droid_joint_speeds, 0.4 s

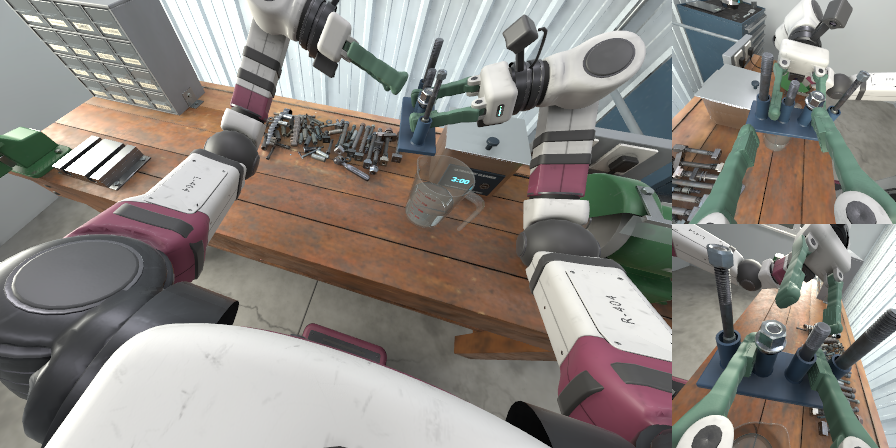R joints 59 18 68 -90 97 -55, 500 -6 279, -9 93 -36, 99 10 0, 53. L joints 61 26 70 -89 96 -20, 518 54 308, 5 -91 -42, -87 -24 43, 63. Torso joints 733. Camera 116 20 505, 48 15 -86, 30 -95 0

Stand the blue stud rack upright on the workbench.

[0.00, 0.00, 0.00, 0.00, 0.00, 0.00, 0.56, 0.09, -0.06, -0.09, -0.19, 0.00, -0.96, 0.37, 0.000]
